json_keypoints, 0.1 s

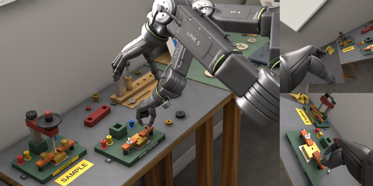R 534 -45 79, 3 1 -100, 100 -1 3, 7, tips 13 27 104, 13 54 105, 5 38 53, -8 36 47, -18 35 43. L 441 311 472, 0 0 -100, -100 0 0, 81, tips 13 10 103, 18 -89 104, 3 -90 105, -11 -90 102, -24 -88 86. Base. Camera 135 1287 1010, 26 -83 -50, -96 -26 -7
{"right": {"points": [530.8, -45.4, 199.3, 521.1, -44.6, 79.0, 547.7, -44.9, 79.8], "thumb": [12.9, 27.0, 104.2], "index": [13.5, 54.5, 105.1], "middle": [5.5, 37.9, 52.8], "ring": [-8.2, 35.8, 47.2], "little": [-18.4, 34.6, 43.2]}, "left": {"points": [441.1, 311.1, 591.7, 390.4, 311.0, 471.8, 491.0, 311.1, 471.5], "thumb": [12.6, 10.4, 103.3], "index": [17.7, -89.0, 104.3], "middle": [3.3, -89.5, 105.2], "ring": [-10.5, -90.1, 102.1], "little": [-23.7, -87.9, 85.7]}, "base": [0.0, 0.0, 0.000]}

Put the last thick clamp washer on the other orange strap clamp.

{"right": {"points": [531.2, -45.2, 192.7, 524.9, -44.5, 72.4, 544.9, -44.7, 73.0], "thumb": [13.8, 37.8, 101.2], "index": [14.0, 44.7, 102.6], "middle": [5.5, 37.9, 52.7], "ring": [-8.3, 35.9, 46.9], "little": [-18.1, 34.6, 43.2]}, "left": {"points": [441.1, 311.1, 591.6, 390.5, 311.0, 471.8, 491.1, 311.2, 471.5]}, "base": [0.2, 0.0, 0.000]}
